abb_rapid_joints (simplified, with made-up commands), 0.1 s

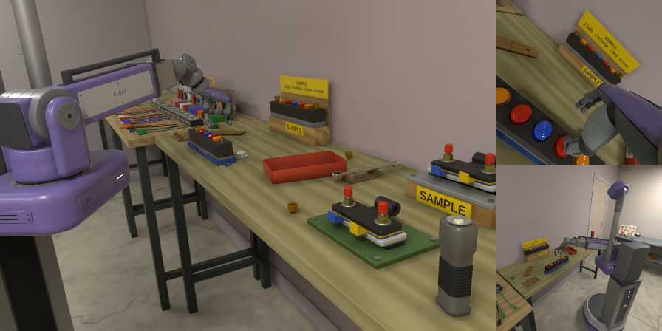R joints -73 95 77 -23 -66 41, 292 609 113, 0 -1 -100, 81 58 -1, 55, tips 15 12 122, 24 83 123, 7 82 123, -9 31 77, -18 32 69. Torso joints 668. Base. Camera 631 -792 387, -17 94 -29, 98 15 -8
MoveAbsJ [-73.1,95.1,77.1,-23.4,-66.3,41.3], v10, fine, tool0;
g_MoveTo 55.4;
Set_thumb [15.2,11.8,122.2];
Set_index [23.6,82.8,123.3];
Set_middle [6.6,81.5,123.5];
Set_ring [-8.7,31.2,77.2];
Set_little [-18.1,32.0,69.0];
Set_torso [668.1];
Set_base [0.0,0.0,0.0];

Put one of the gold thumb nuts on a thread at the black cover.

MoveAbsJ [-66.4,94.5,76.5,-16.7,-61.0,27.8], v300, fine, tool0;
g_MoveTo 38.8;
Set_thumb [15.2,22.8,122.2];
Set_index [23.6,73.8,123.3];
Set_middle [6.6,75.5,123.5];
Set_ring [-9.0,31.5,78.0];
Set_little [-17.9,32.7,70.7];
Set_base [0.1,0.0,0.0];
